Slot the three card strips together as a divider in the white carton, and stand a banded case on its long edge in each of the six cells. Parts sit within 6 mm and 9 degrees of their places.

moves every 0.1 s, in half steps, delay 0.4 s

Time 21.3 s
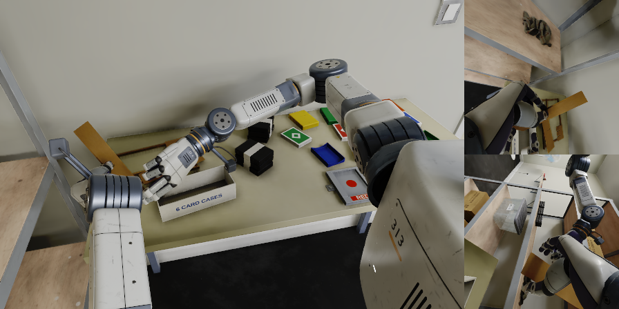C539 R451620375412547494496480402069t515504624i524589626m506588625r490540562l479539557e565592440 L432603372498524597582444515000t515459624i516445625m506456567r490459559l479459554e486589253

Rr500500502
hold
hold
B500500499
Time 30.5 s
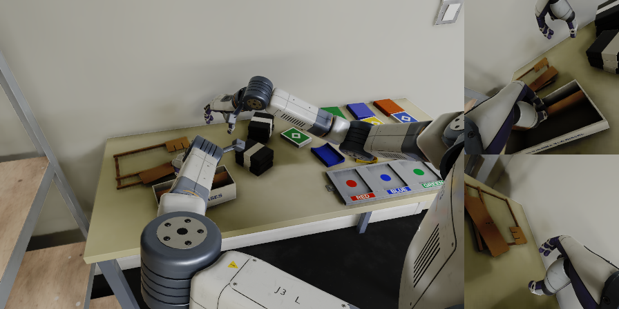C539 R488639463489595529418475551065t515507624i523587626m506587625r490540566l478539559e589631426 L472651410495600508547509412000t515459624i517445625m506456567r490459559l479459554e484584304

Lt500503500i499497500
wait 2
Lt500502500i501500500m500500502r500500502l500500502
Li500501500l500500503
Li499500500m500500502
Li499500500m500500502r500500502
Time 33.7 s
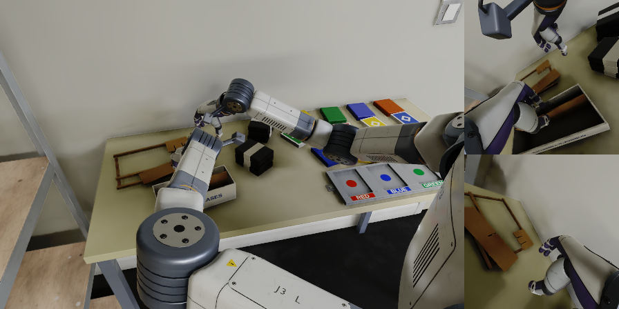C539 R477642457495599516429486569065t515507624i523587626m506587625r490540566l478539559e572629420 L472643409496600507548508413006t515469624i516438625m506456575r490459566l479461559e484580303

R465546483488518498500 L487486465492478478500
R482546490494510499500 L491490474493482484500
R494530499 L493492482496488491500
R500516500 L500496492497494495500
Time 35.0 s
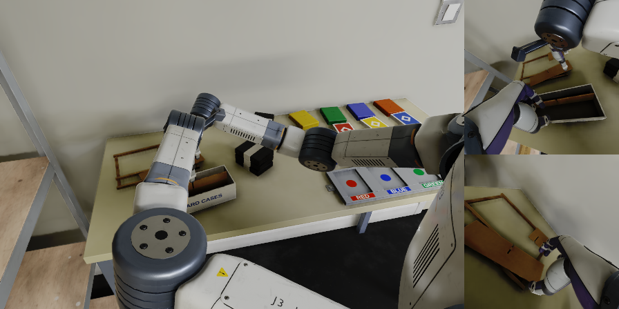C539 R464654450500600501446499584065t515507624i523587626m506587625r490540566l478539559e556625409 L469635398516599500568489427006t515469624i516438625m506456575r490459566l479461559e481574297

hold
hold
hold
R500502500t500505500i500496500m500495500
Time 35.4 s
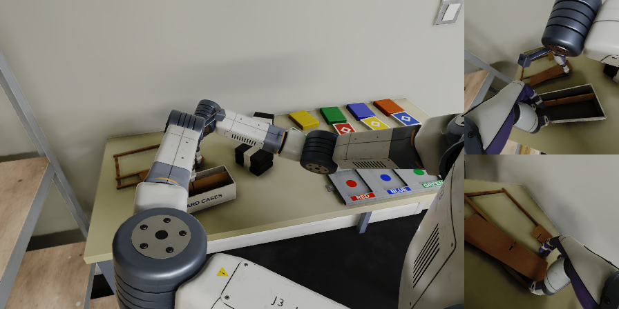C539 R464659450500600501446499584065t515507624i523587626m506587625r490540566l478539559e557627409 L469635398516599500568489427006t515469624i516438625m506456575r490459566l479461559e481574297

hold
R500504500i500496500m500495500
Rt500505500i500495500m500495500
Ri500495500m500495500
Rt500505500i500495500m500495500
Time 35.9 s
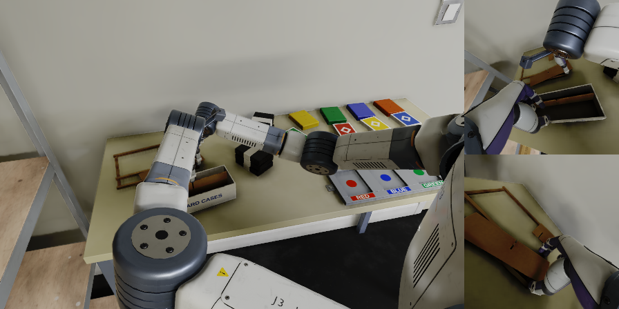C539 R464660450500600501446499584062t515508624i523585626m506584625r490540566l478539559e557627409 L469635398516599500568489427006t515469624i516438625m506456575r490459566l479461559e481574297

R500504502500500500500t500505500i500495500m500495500
Ri500495500m500495500
Rt500501500i500495500m500495500
R500504500t500502500i500499500m500499500
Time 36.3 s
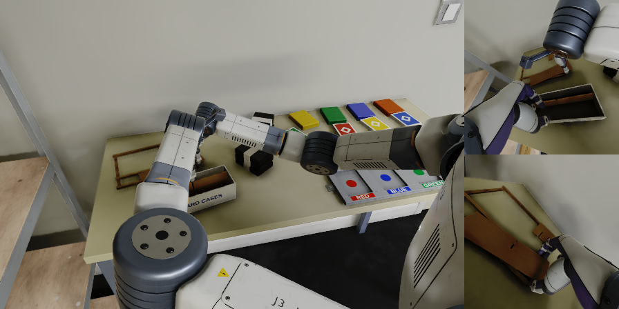C539 R464660450500600501446500584053t515511624i523579626m506578625r490540566l478539559e557627409 L469634398516599500568489427006t515469624i516438625m506456575r490459566l479461559e481574297

Rt501506499i500498499m500498499r500500499
Rt501509499i500497499m500498499r500500497l501501498
Rt501509499m500496499
Rt500507500i500496500r500500497l501500497
Rt500506500m500496500r500500497l500500498
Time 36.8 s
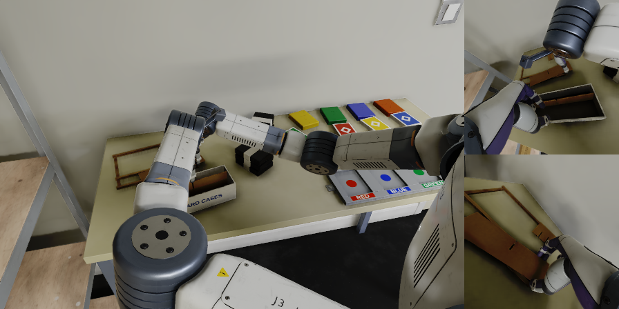C539 R464660450500600500446500584048t515511624i524575626m506574626r490540566l478539559e557627409 L469635398516599500568489427006t515469624i516438625m506456575r490459566l479461559e481574297

Rt500507500i500497500r500500497l500500498
Rt501508499m500495499r500500497l500500498
Rt501509499i500497500r500500497l500501498
hold
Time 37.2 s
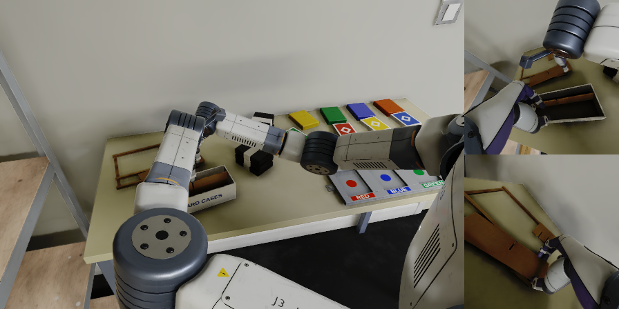C539 R464660450500600501446499584040t515517624i524572625m506573625r490540563l479539557e557627409 L469634398516599500568489427006t515469624i516438625m506456575r490459566l479461559e481574297

Rt501510499i499497499m500494498r500501498l500501498
hold
R500504500
R500496500r500501498l500501498 L500500502500498498500
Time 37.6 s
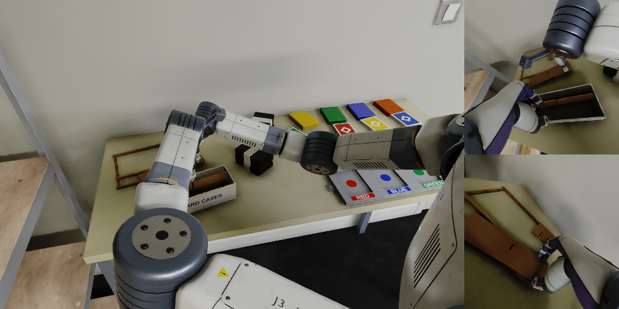C539 R464660450500600501446499584040t515517624i524571625m506573625r490540559l478540554e557627409 L469634398516599500568489427006t515469624i516438625m506456575r490459566l479461559e481574297

R502482500 L502498502499496496500
R502454500500498502500 L505496503498490489500
R507432497504494503500r499501499 L507492504495486485500
R519432487509484506500 L511490506496482479500
R533448478513472509500 L511488506495478476500
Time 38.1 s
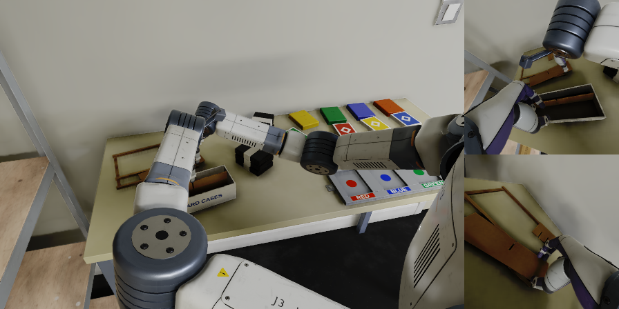C539 R465659450500600500446500584040t515517624i523571625m506573625r490541557l478541552e557627409 L469634398516599501568489428006t515469624i516438625m506456575r490459566l479461559e481574297

R542464472516464513500 L511490506495476474500
R542470472518462514500e578538530 L511490506493476474500e512496523
R540474471518464514500e578530530 L513490507493476474500
R540474473518464514500e574522527 L511488506493476476500
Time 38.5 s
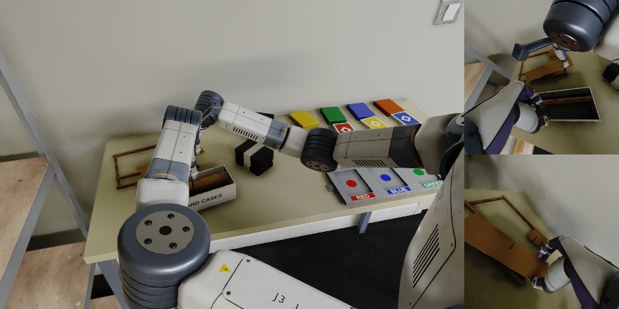C539 R466648449497600504441495581040t515517624i523571625m506573625r490542556l478542551e561628412 L471633399527596500573480435006t515469624i516438625m506456575r490459566l479461559e483575300

R540474473516464513500 L511488506495476474500
R540474475516464513500 L509490504495478474500
R540476475516464513500 L511490504495478474500
R540476475518464514500 L511490504493478474500
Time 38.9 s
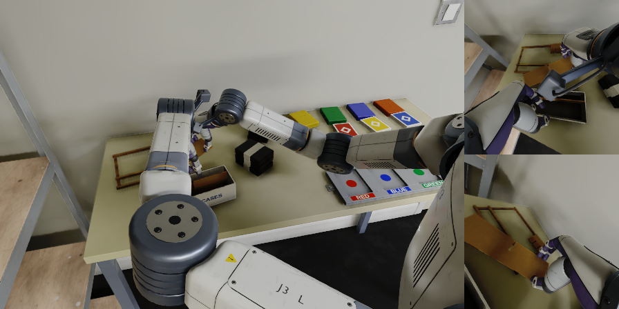C539 R474642444487598514425481563040t515517624i523571625m506573625r490542556l478542551e576635417 L474631400543590502578464448006t515469624i516438625m506456575r490459566l479461559e485574304

R540474475518464514500 L511490504493476474500
R540474475518464514500 L513490505493476474500
R542476476516464511500 L511490504495476476500
R542476476516462511500 L513490505495476474500
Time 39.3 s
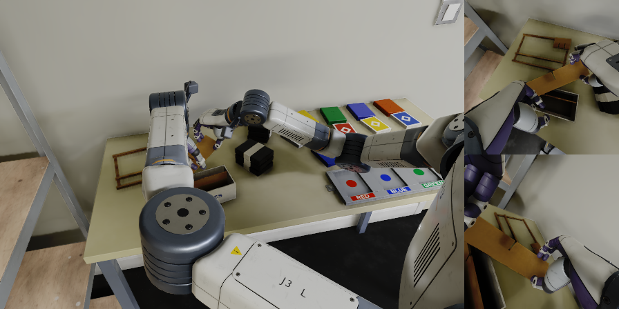C539 R481637439474594520415468541040t515517624i523571625m506573625r490542556l478542551e590637421 L477628402557582506577450462006t515469624i516438625m506456575r490459566l479461559e487576308

R542476476518464514500 L513490505495476474500
R539474477518464514500 L515492505493478474500
R539474477516466513500 L521498506494480478500
R535476479514468511500 L529508510495486483500
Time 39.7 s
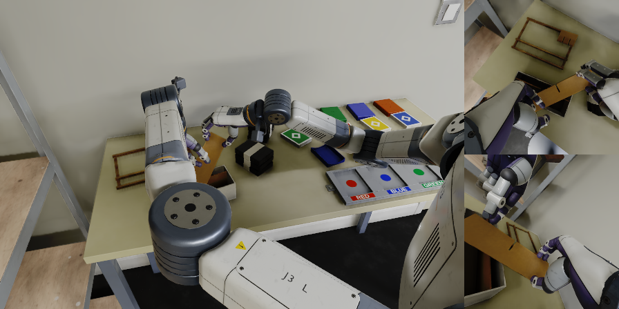C539 R488632434461589523411457515040t515517624i523571625m507573625r490542556l478542551e604635426 L479626403568572513573436476006t515469624i516438625m506456575r490459566l479461559e488577310

R528484483511476508500 L529514508498492491500
R518490489507484506500 L523514507499496496500
L512510502
L504506501
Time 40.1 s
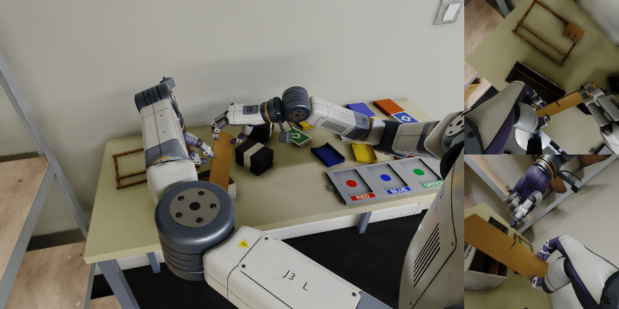C539 R495627430448582523415449489040t515517624i523571625m507573625r490542556l478542551e618629430 L483624404576561521564424489006t515469624i516438625m506456575r490459566l479461559e489579312

hold
hold
R500500500
L504502501
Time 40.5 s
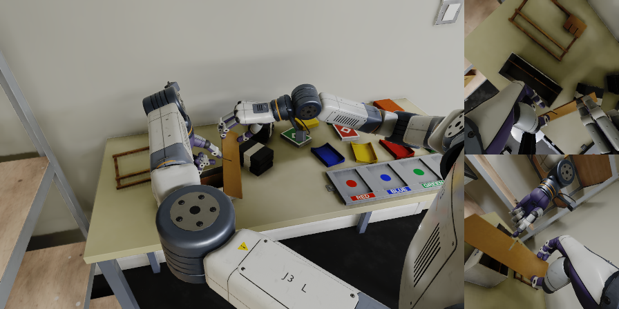C539 R498625428443579521418447479040t515517624i523571625m507573625r490542556l478542551e622626432 L487627405577559522562422491006t515469624i516438625m506456575r490459566l479461559e489580312

L507506504502502500500
L513512505502504502500
L517516506
L519516506
L518514504
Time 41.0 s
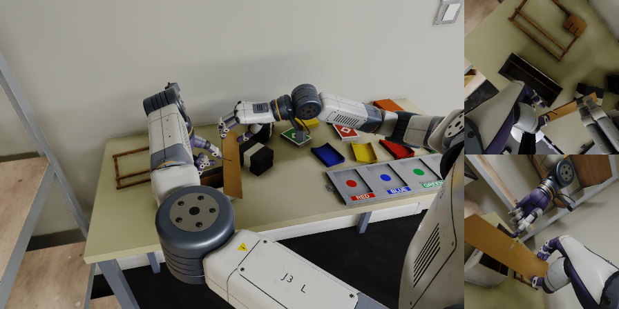C539 R498625428443580521418447479040t515517624i523571625m507573625r490542556l478542551e622626432 L487627405577559522562422491006t515469624i516438625m506456575r490459566l479461559e489581312

L514510503
hold
hold
hold
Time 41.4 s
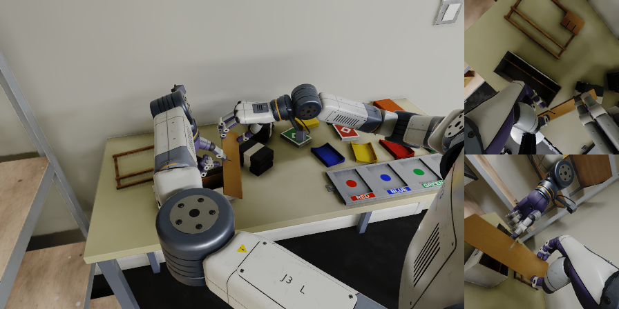C539 R498625428443580521418447479040t515517624i523571625m507573625r490542556l478542551e622626432 L490630406577560521563423489006t515469624i516438625m506456575r490459566l479461559e489582312

L500498500500502500500t500495500i500505500
L498498500
Lt500495500i500505500
Lt500496500i501506500
Lt500496500i501505500
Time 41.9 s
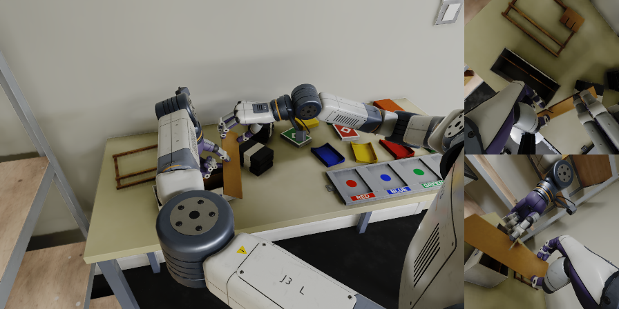C539 R498625428443580521418447479040t515517624i523571625m507573625r490542556l478542551e622626432 L492631406577560521563423489006t515469624i516438625m506456575r490459566l479461559e489582312

Lt500496500i501506499
Lt500496500
Lt500497499i500504499m500500499
Lt501495498i501507498m500500497r500500498l500500498
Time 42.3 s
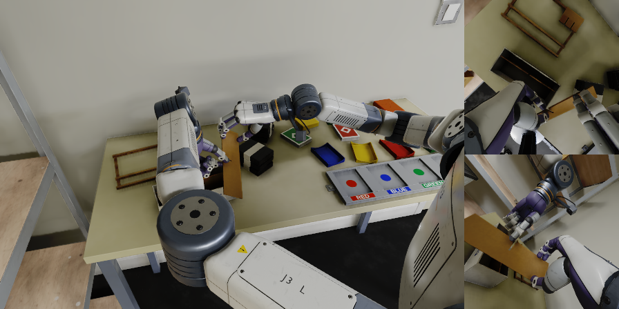C539 R498625428443580521418447479040t515517624i523571625m507573625r490542556l478542551e622626432 L492630406577560521563423489000t515463624i516445626m506456574r490459566l479461559e489582312

Rt501508499i500499500m500496499r500501501l500500501 Lr500500497
R500498500t501500500i500506501m500504500r500499504 Lt501493498i501508498m500500497l501500497
Rt500491500i501514501m500512500r500498508l501498504 L500498500i501507498m500500497r500500497
Rt500487500i501517500m500515500r500499506l501497507 Lm500500497r500500497l501499498
Rr500500503l501498506 L500500500
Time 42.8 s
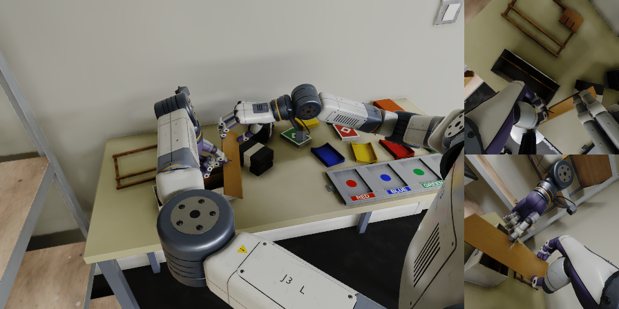C539 R498625428443580521418447479040t515517624i523571625m507573625r490542556l478542551e622626432 L491630406577560521563423489000t515461624i516447626m506456573r490459565l479461558e489582312

Rr500500502 L498504502m500500497r500499498l500499498
R502500500r500500502l500500502 L494506501501504504500
R502498498 L490502500502508511500
R504496499r500500502 L486498497503514517500e500482500
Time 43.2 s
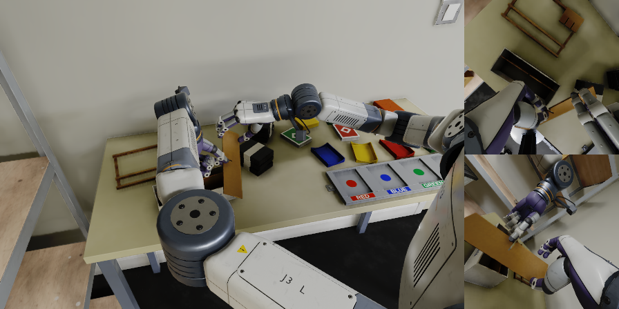C539 R498625428443580521418447479062t515508625i524585626m507586625r490541563l479539556e622626432 L492630406577560521563423489000t515461625i516448626m506456569r490460561l479460556e489582312

R504494499 L482494496505520526500
R506492499 L480494496506524530500
R507490497 L480492496508526532500
R507490495 L480494496506526532500
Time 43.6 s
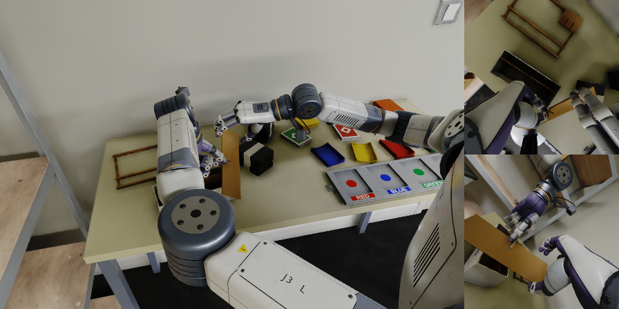C539 R498624428443580521418447479069t515505624i524589625m507588625r490541565l478539559e622626432 L490631406576563519565426486000t515461625i516448626m506456567r490459560l479459554e490581312

R509488496 L480494496506526532500
R509486498 L480494496506526532500e491494484
R511486498 L480494496508526532500e487496481
R511486496 L481494494507526534500e486494477
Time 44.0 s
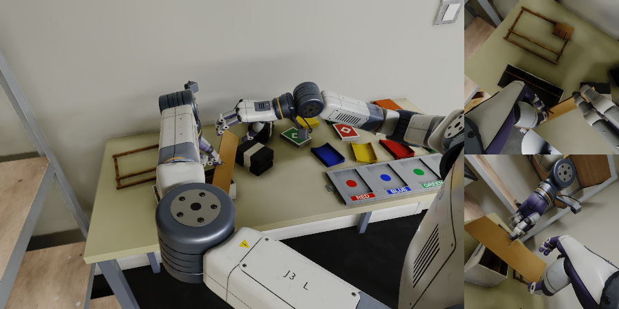C539 R500623428443580521418447479069t515505624i524589625m507589625r490541566l478539559e623625433 L486630405564576510575440472000t515461625i516448626m506456566r490459560l479459554e489577310

R511486494 L481496494507526534500e488486479
R511484496 L481494494506524532500
R511484498 L483494494506524532500
R509486498 L481496494508526532500
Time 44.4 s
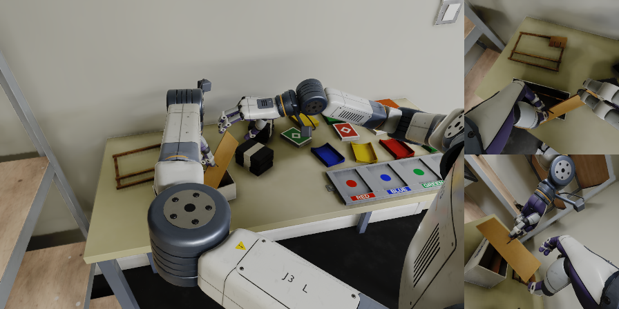C539 R501620427443580521418447479069t515505624i524589625m507589625r490541566l478539559e625623433 L482630404548587504580458456000t515461625i516448626m506456566r490459560l479459554e487576307

R507488495 L483496494508526532500
R507490495 L479496494508526532500
R507490497 L481496494506526532500
R506494499 L481500492506524532500
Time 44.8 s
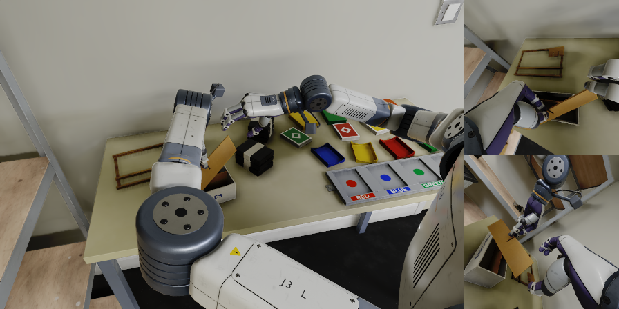C539 R504617426443580521418447479069t515505624i524589625m507589625r490541566l478539559e626622434 L477629403529596502578478442000t515461625i516448626m506456566r490459560l479459554e485573304

R504494501 L483506493506524530500
R502496500 L485514495505518524500
R502496498 L491524496504510513500
L496524499501504504500
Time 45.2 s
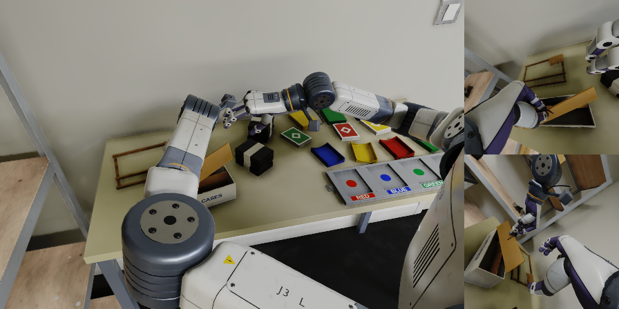C539 R505616425443580521418447479069t515505624i524589625m507589625r490541566l478539559e627621434 L473628402508600503570496428000t515461625i516448626m506456566r490459560l479459554e482571299

Le500500500
hold
hold
hold
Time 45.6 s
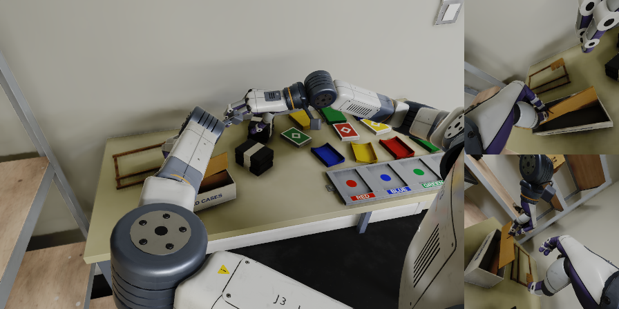C539 R505615425443580521418447479069t515505624i524589625m507589625r490541566l478539559e627620434 L470631401495600506562508422000t515461625i516448626m506456566r490459560l479459554e481573296

L500510500502500500500
L500520500504500501500
L500526498
L500526500502502500500
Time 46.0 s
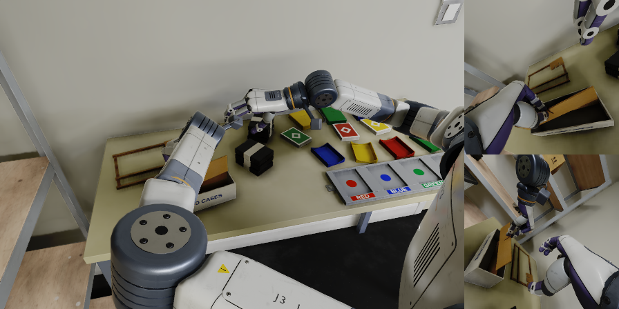C539 R506615425443580521418447479069t515505624i524589625m507589625r490541566l478539559e627620434 L470632401495600506561508421000t515461625i516448626m506456566r490459560l479459554e481572297

L500528500500508500500
L500532500500514500500
L498534502500518500500
L498536502500518500500
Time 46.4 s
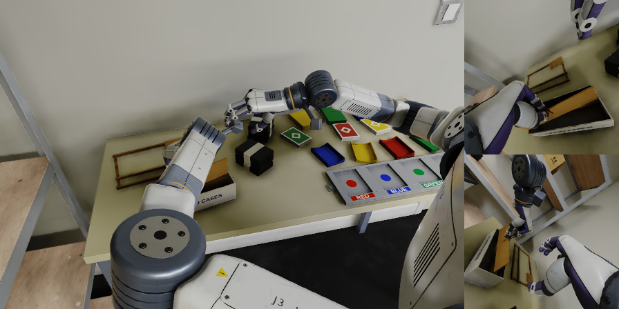C539 R505615425443580521418447479069t515505624i524589625m507589625r490541566l478539559e627620434 L470636401495600508561509421000t515461625i516448626m506456566r490459560l479459554e481575296

L500536502500516500500
L500534500500514500500
L500528500
L500522500e500508502
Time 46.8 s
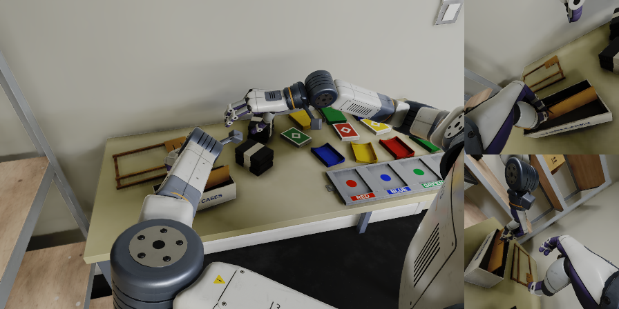C539 R506615425443580521418447479069t515505624i524589625m507589625r490541566l478539559e627620434 L470642401496600508554509416000t515461625i516448626m506456566r490459560l479459554e480579295

Le502500502
hold
L500500500
hold
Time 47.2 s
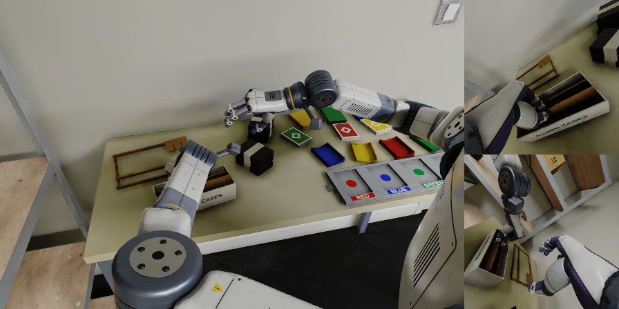C539 R505615425443580521418447479069t515505624i524589625m507589625r490541566l478539559e627620434 L470648402496600508547509412000t515461625i516448626m506456566r490459560l479459554e480583295

hold
L500504500
L500506500
L500508502
L500508502
L500506500
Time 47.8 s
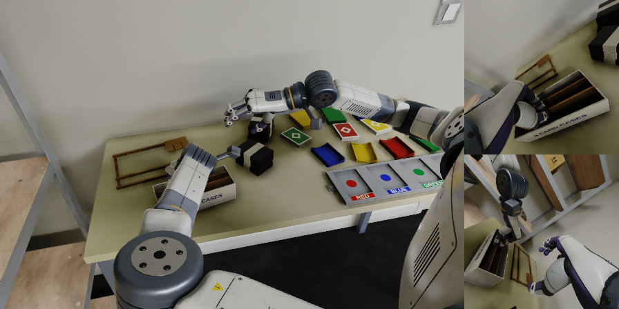C539 R505615425443580521418447479069t515505624i524589625m507589625r490541566l478539559e627620434 L470649402496600508547509412000t515461625i516448626m506456566r490459560l479459554e480582295

hold
hold
hold
hold
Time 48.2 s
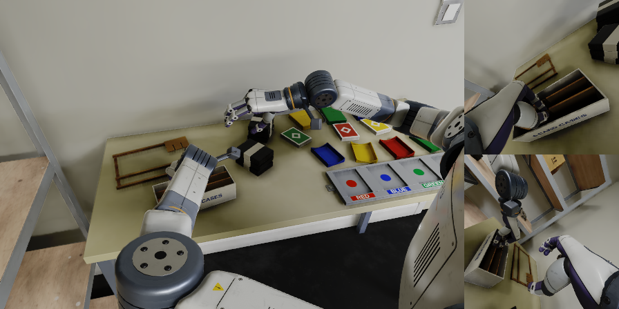C539 R506615425443580521418447479069t515505624i524589625m507589625r490541566l478539559e627620434 L470650402496600508547509412000t515461625i516448626m506456566r490459560l479459554e480583296

hold
Lt500496499i500503499
Lt500501500i500501500
Lt500502500i500498500
Lt500504500i499496500
Lt500504500i499493501
Li499492501
Lt501500500i499494500m500500501r500500501l500500501
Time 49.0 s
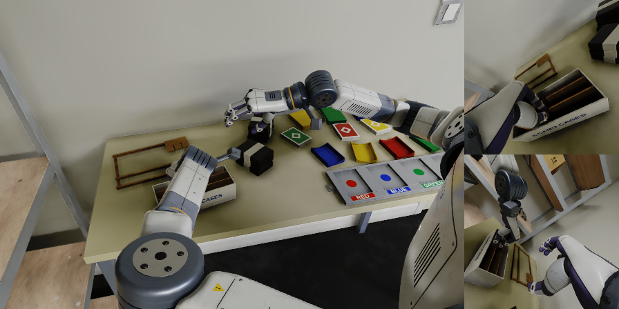C539 R506615425443580521418447479069t515505624i524589625m507589625r490541566l478539559e627620434 L470650402496600508547509412000t515462625i516447626m506456566r490459560l479459554e480583296

Lt500498500i499496500m500500504r500501503l500501502
Li499497499m500500506r500501505l500501504
Li500496499m500500505
Lm500500504l501501502
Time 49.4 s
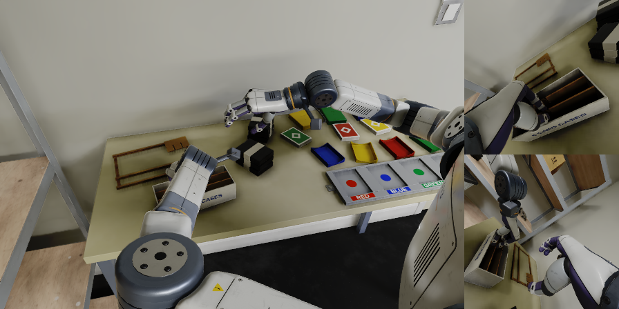C539 R505615425443580521418447479069t515505624i524589625m507589625r490541566l478539559e627620434 L470651402496600508547509412001t515466625i516445626m506456566r490459560l479459554e480583296

Li500497499r500500502l501500502
hold
Ll500500501
hold
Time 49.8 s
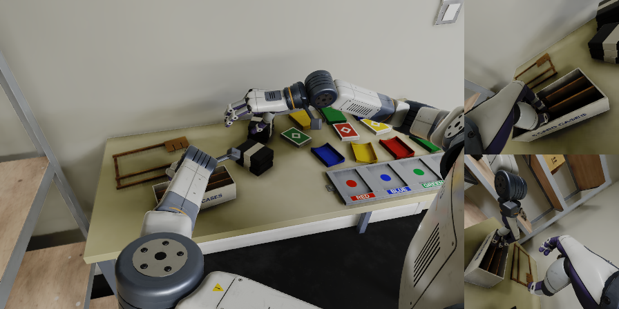C539 R506615425443580521418447479069t515505624i524589625m507589625r490541566l478539559e627620434 L470651402496600508547509412000t515464625i516445626m506456572r490460564l478461558e480583296

hold
hold
hold
hold
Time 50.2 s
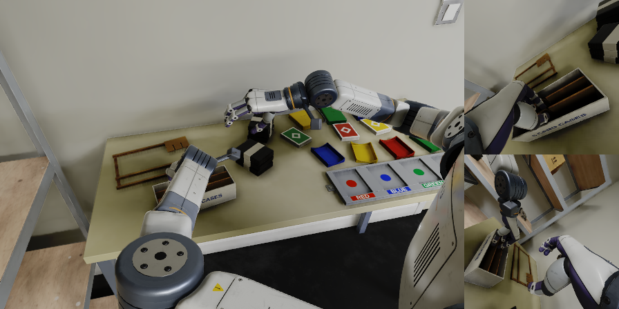C539 R506615425443580521418447479069t515505624i524589625m507589625r490541566l478539559e627620434 L470651402496600508547509412000t515464625i516442625m506456574r490460566l479461560e480583296

hold
hold
hold
hold
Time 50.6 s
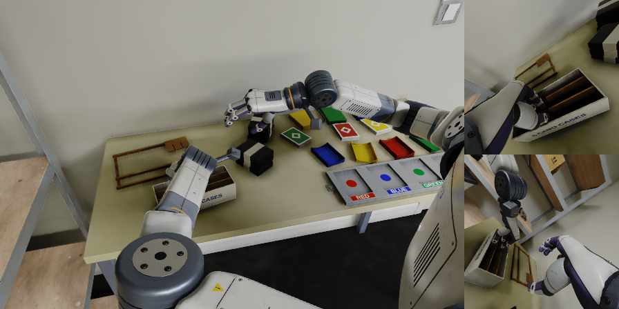C539 R506615425443580521418447479069t515505624i524589625m507589625r490541566l478539559e627620434 L470651402496600508547509412000t515464625i516442625m506456574r490460566l479461560e480583296

hold
hold
hold
hold
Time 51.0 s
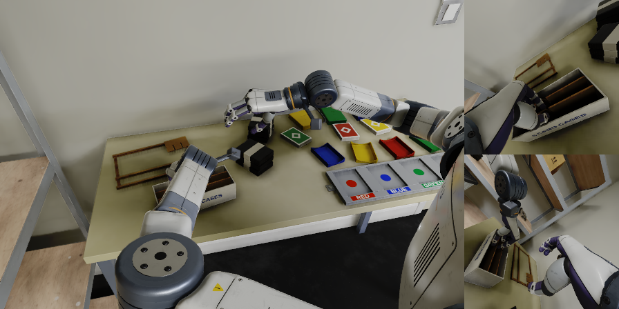C539 R506615425443580521418447479069t515505624i524589625m507589625r490541566l478539559e627620434 L470651402496600508547509412000t515464625i516442625m506456574r490460566l479461560e480583296

hold
hold
hold
L500496500
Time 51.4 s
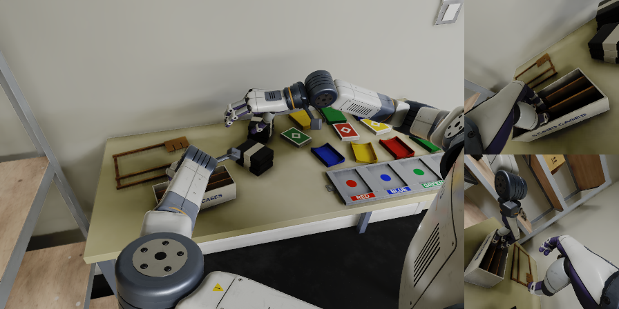C539 R506615425443580521418447479069t515505624i524589625m507589625r490541566l478539559e627620434 L470651402496600508547509412000t515464625i516442625m506456574r490460566l479461560e480583296

L500492500
L500486500
L500484500
L500470500
L500456500
L500450500
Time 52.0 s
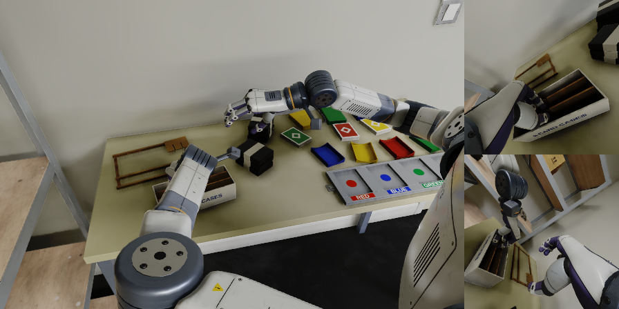C539 R505615425443580521418447479069t515505624i524589625m507589625r490541566l478539559e627620434 L470649402496600508547509412000t515464625i516442625m506456574r490460566l479461560e480583296

R500500500 L500460500e500474498
L500478500
hold
hold
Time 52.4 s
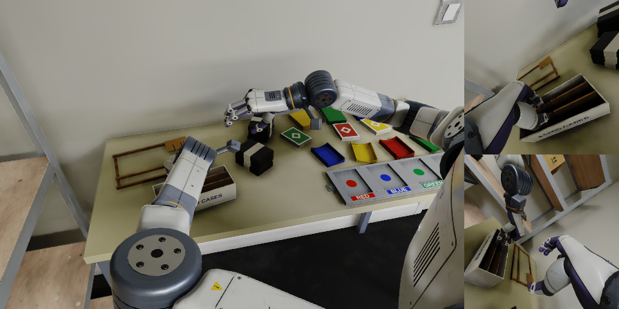C539 R505615425443580521418447479069t515505624i524589625m507589625r490541566l478539559e627620434 L470642402496600509547509412000t515464625i516442625m506456574r490460566l479461560e479579295

hold
B500500501
B501501508
L498500500 B503502521
B506504537
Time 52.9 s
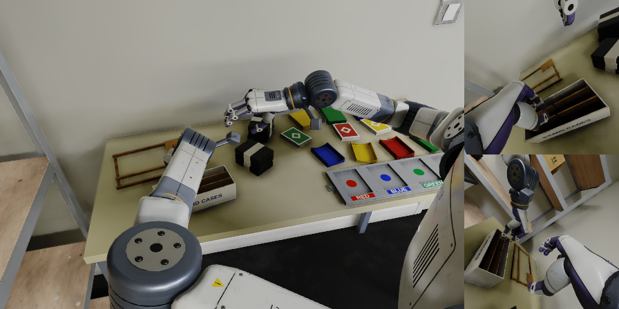C539 R505615425443580521418447479069t515505624i524589625m507589625r490541566l478539559e627620435 L470639402496600508547509412000t515464625i516442625m506456574r490460566l479461560e480577295

B508506551
B509508562
L498500498 B511508571
B512507576
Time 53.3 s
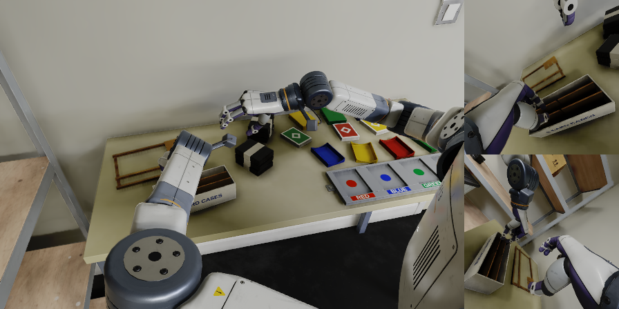C539 R498615420442580518419447475069t515505624i524589625m507589625r490541566l478539559e619620436 L463639395495600508552509415000t515464625i516442625m506456574r490460566l479461560e479577288

B513507577
B513506575
B512505569
B510504559
